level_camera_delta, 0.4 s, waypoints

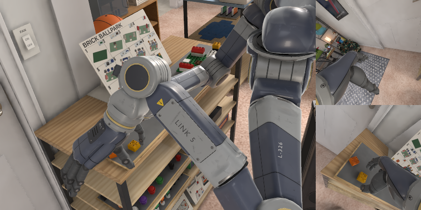R -147 695 742, -1 100 0, -81 -1 58, 58, tips 15 10 125, 24 83 126, 6 83 125, -10 40 66, -21 39 59. L -154 460 394, 0 100 0, 95 0 31, 96, tips 15 12 123, 21 -106 124, 4 -106 125, -13 -107 122, -28 -104 102. Base. Camera 755, -5 60 80, 100 9 0

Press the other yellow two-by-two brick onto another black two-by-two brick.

R499515502500501499491t500504500i500495500m500495500r500500500l500500500 L500500500500500500500 B500500500
